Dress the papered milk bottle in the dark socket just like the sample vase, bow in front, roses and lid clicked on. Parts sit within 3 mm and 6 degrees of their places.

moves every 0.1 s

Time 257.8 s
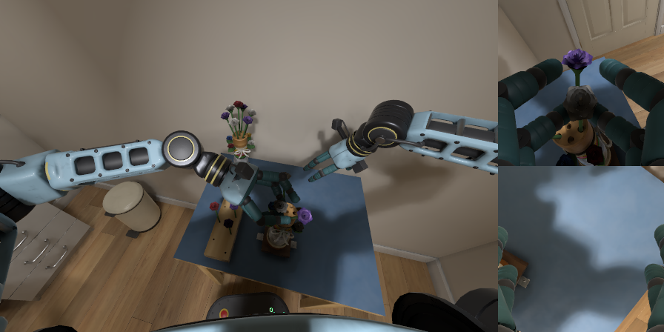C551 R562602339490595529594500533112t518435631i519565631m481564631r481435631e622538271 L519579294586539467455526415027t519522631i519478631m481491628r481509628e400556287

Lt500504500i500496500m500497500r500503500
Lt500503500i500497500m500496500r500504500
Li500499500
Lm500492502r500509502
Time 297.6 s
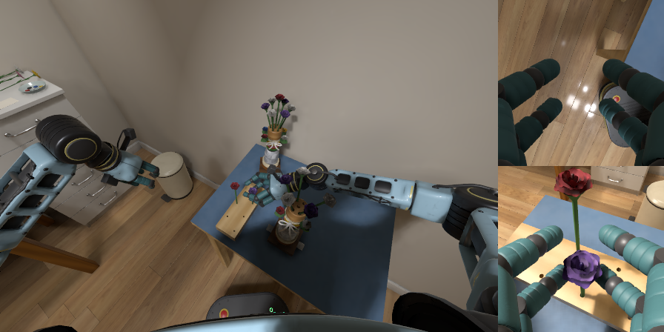C551 R503629334413549508511503599027t518479631i519521631m481516630r481484630e607573286 L428602329506595530598500481032t519524631i519476631m481476631r481524631e386580254

Rm500495498r500505498
Rm500495498r500505498
Rm500495498r500505498
Rm500495498r500505498
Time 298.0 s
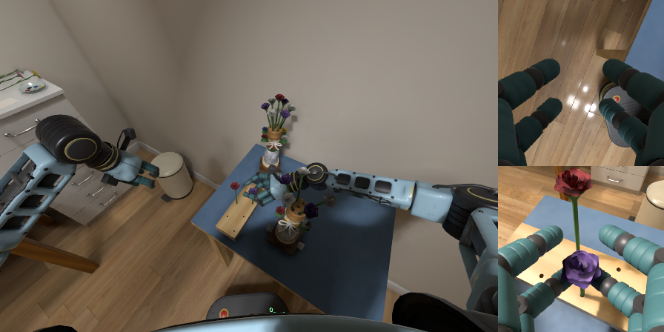C551 R503629334413549508511503599027t518479631i519521631m481510628r481490628e607573286 L428602329506595530598500481032t519524631i519476631m481476631r481524631e386580254

Rm500496499r500504499
Rm500495498r500504499
hold
hold
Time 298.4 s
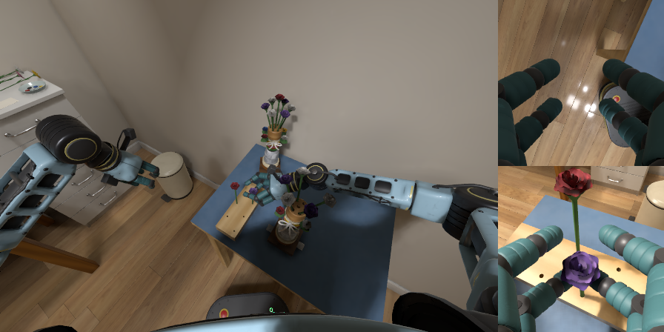C551 R503629334413549508511503599027t518479631i519521631m481509628r481491628e607573286 L428602329506595530598500481032t519524631i519476631m481476631r481524631e386580254

R500487499
R501473500
R504460502500498501500
R509454504500495503500
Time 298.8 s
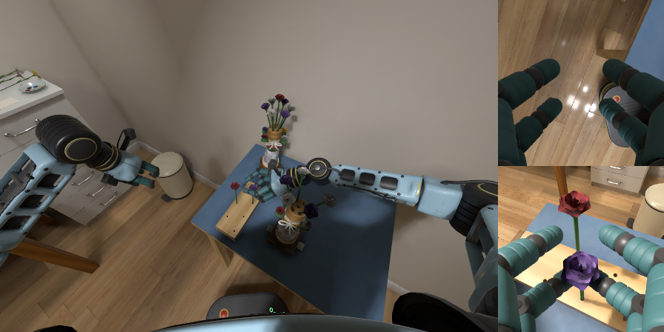C551 R504622334413549508511503599027t518479631i519521631m481509628r481491628e609569286 L428602329506595530598500481032t519524631i519476631m481476631r481524631e386580254

R516448506501491505500
R522443508501489506500
R526440510501487507500e507484498
R527438510501486507500
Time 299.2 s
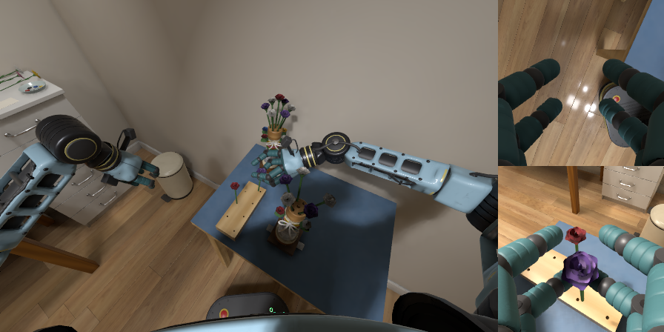C551 R510602337410544498499503600027t518479631i519521631m481508628r481491628e612564284 L428602329506595530598500481032t519524631i519476631m481476631r481524631e386580254

R526438510501485508500
R526438509501485507500
R527443507501485507500
R530448503501486507500
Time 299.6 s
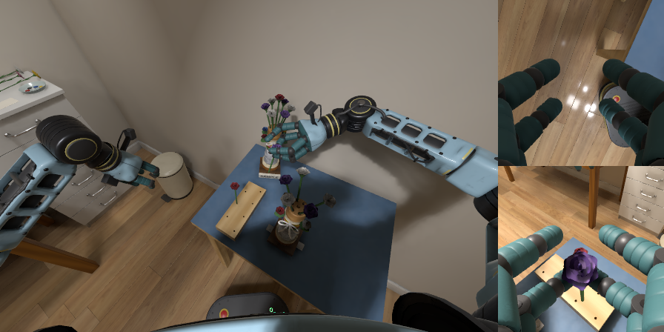C551 R520581340409537482481501598027t518479631i519521631m481508628r481491628e612559286 L428602329506595530598500481032t519524631i519476631m481476631r481524631e386580253

R535462494500486507500
R541475484499486507500e504506493
R544488472499486506500e507519485
R542497461498486506500e508528479
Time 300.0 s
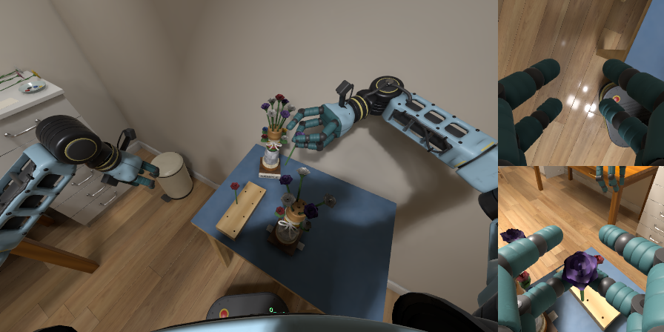C551 R533570336410529467466499594027t518479631i519522631m481508628r481491628e614560283 L428602329506595530598500481032t519524631i519476631m481476631r481524631e386580253

R532502450498485506500e510527474
R519504443498485506500e509524473
R508504447498487505500e508518475
R503503457498489503500e505513481
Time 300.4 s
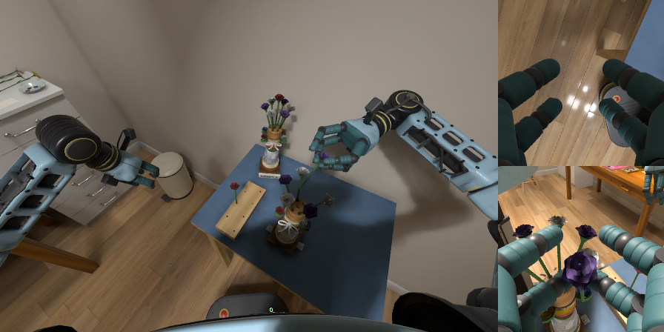C551 R542571318415523453451497587027t518479631i519522631m481508628r481491628e618568273 L428602329506595530598500481032t519524631i519476631m481476631r481524631e385580254

R501502473e502509490
R500501487499496501500e499506497
hold
L500499499
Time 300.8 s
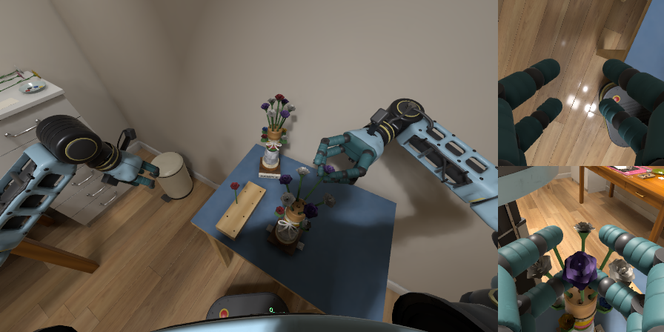C551 R542571311417521448446498584027t518479631i519522631m481508628r481491628e619570271 L428602329506595530598500481032t519524631i519476631m481476631r481524631e386580254

hold
hold
hold
R501502497
R502505495e500505496
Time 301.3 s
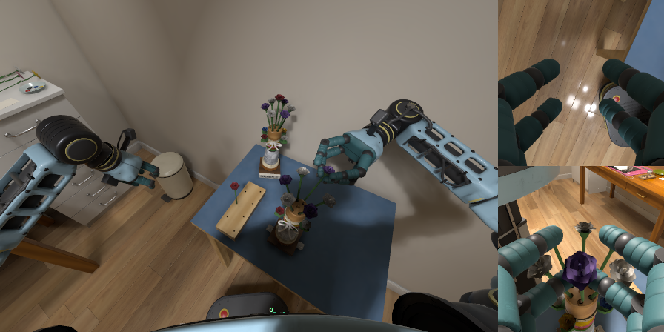C551 R542572311418521447446498584027t518479631i519522631m481508628r481491628e619570271 L428602329506595530598500481032t519524631i519476631m481476631r481524631e386580254

R501507495e499508496
R500507496e497510497
R498508497e496510499
R497510497e496510498
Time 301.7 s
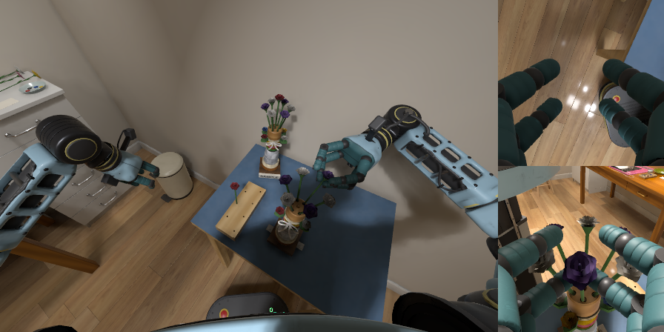C551 R542575310418521447446498584027t518479631i519522631m481508627r481491628e618573269 L428602329506595530598500481032t519524631i519476631m481476631r481524631e386580254

R497512497e495512498
R497513497e495513498
R498509498e496510499
hold
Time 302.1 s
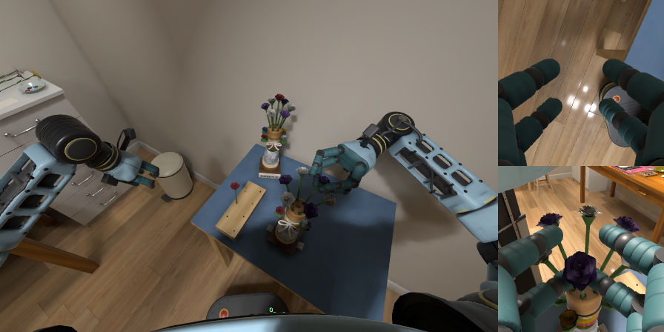C551 R541578309418521447446498584027t518479631i519522631m481508627r481491628e617577268 L428602329506595530598500481032t519524631i519476631m481476631r481524631e386580254

hold
hold
hold
hold
hold
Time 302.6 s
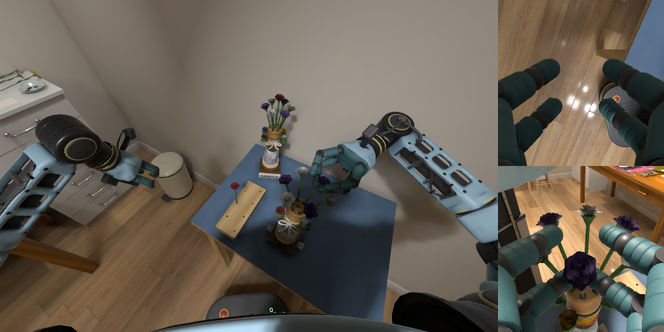C551 R541578309418521447446498584027t518479631i519522631m481508627r481491628e616577268 L428602329506595530598500481032t519524631i519476631m481476631r481524631e386580254

hold
hold
hold
hold
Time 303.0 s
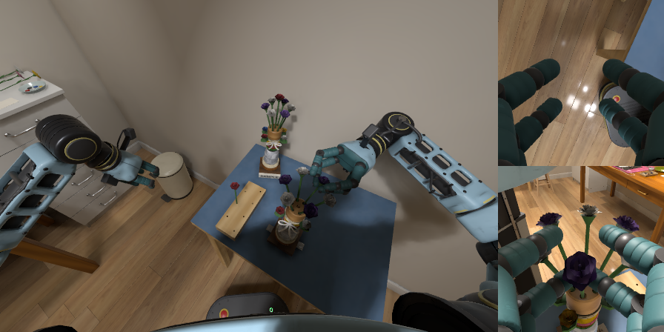C551 R541578309418521447446498584027t518479631i519522631m481508627r481491628e617577268 L428602329506595530598500481032t519524631i519476631m481476631r481524631e386580254

hold
hold
hold
hold
hold
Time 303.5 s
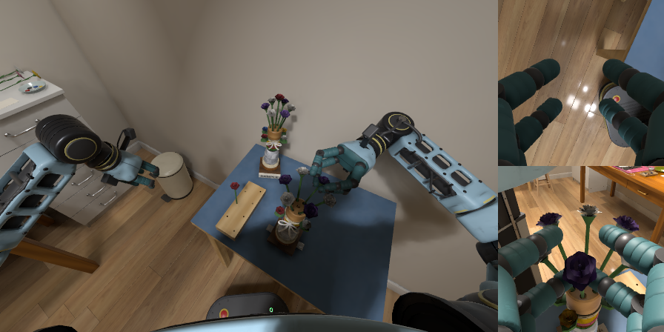C551 R541578309418521447446498584027t518479631i519522631m481508627r481491628e617577268 L428602329506595530598500481032t519524631i519476631m481476631r481524631e386580254

hold
hold
hold
hold
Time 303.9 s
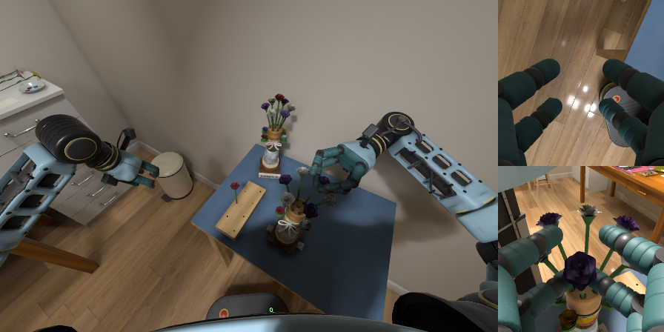C551 R541578309418521447446498584027t518479631i519522631m481508627r481491628e617577268 L428602329506595530598500481032t519524631i519476631m481476631r481524631e386580254

hold
hold
hold
hold
hold
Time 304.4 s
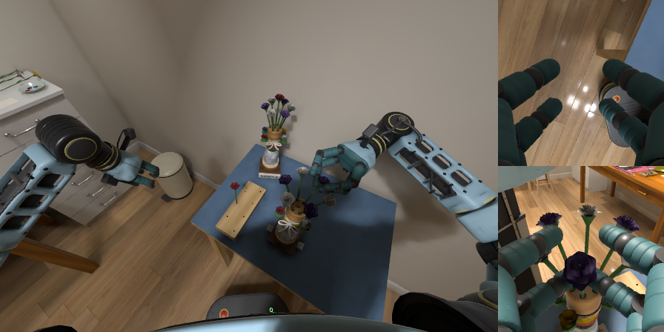C551 R541578309418521447446498584027t518479631i519522631m481508627r481491628e617577268 L428602329506595530598500481032t519524631i519476631m481476631r481524631e386580254

hold
hold
hold
hold
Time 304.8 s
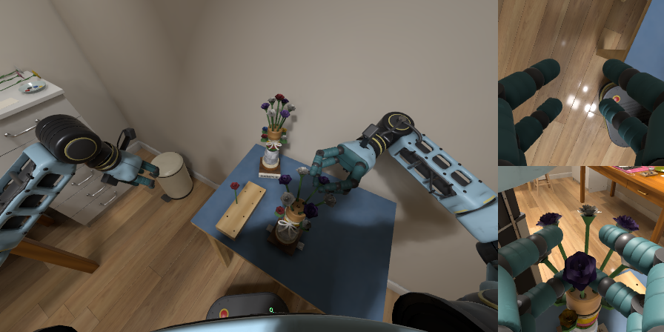C551 R541578309418521447446498584027t518479631i519522631m481508627r481491628e617577268 L428602329506595530598500481032t519524631i519476631m481476631r481524631e386580254

hold
hold
hold
hold
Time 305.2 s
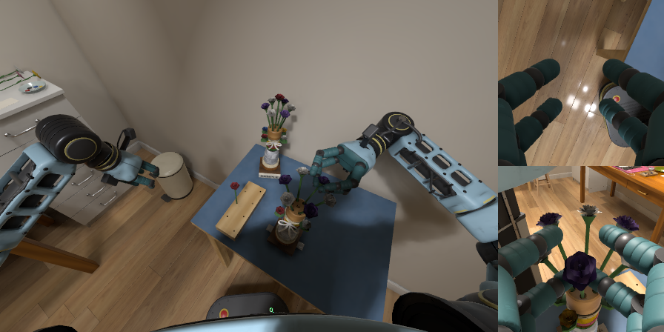C551 R541578309418521447446498584027t518479631i519522631m481508627r481491628e617577268 L428602329506595530598500481032t519524631i519476631m481476631r481524631e386580254

Rm500497499r500503499
Rm500499500r500501500
Rt500499500i500501500m500501500r500499500
Rt500497500i500503500m500503500r500497500
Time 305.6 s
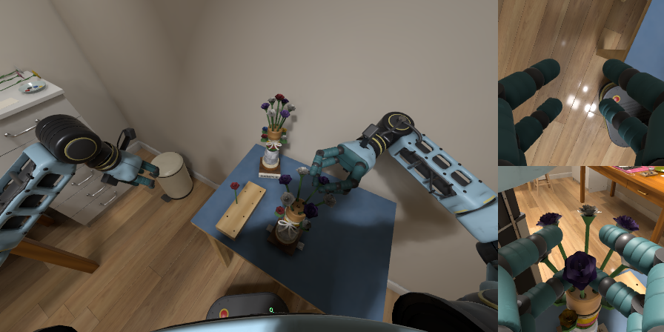C551 R541578309418521447446498584028t518478631i519522631m481509628r481490628e617577268 L428602329506595530598500481032t519524631i519476631m481476631r481524631e386580254

Rm500504500r500496500
Ri500501500m500503500
Rm500508502r500492502
Rm500509502r500491502
